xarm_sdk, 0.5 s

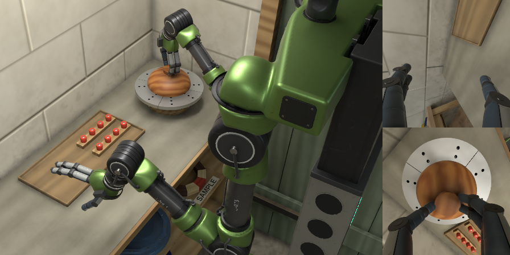R 615 -356 161, 0 0 -100, -83 56 0, 40, tips 0 -27 144, 12 30 146, -12 29 146. L 510 306 180, 87 18 -46, -45 -9 -89, 126, tips 0 75 145, 12 -74 147, -12 -74 147. Base. Camera -177 935 1180, 35 -67 -65, -86 -50 4
right.set_servo_cartesian([615.4, -356.3, 160.6, 179.9, -0.1, -123.9])
right.set_gripper_position(268)
right.move_thumb(0.0, -27.5, 144.3)
right.move_index(11.5, 29.5, 146.3)
right.move_middle(-11.5, 29.4, 146.3)
left.set_servo_cartesian([510.0, 305.9, 179.6, -117.4, 0.1, -78.5])
left.set_gripper_position(850)
left.move_thumb(0.0, 75.2, 145.4)
left.move_index(11.5, -74.1, 146.5)
left.move_middle(-11.5, -74.1, 146.5)
base.move(0.0, 0.0, 0.0)

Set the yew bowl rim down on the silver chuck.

right.set_servo_cartesian([615.4, -355.7, 152.7, 180.0, -0.1, -123.9])
right.set_gripper_position(168)
right.move_thumb(0.0, -0.4, 134.3)
right.move_index(11.5, 4.5, 138.4)
right.move_middle(-11.5, 4.4, 138.3)
left.set_servo_cartesian([509.9, 306.1, 179.6, -117.5, 0.0, -78.5])
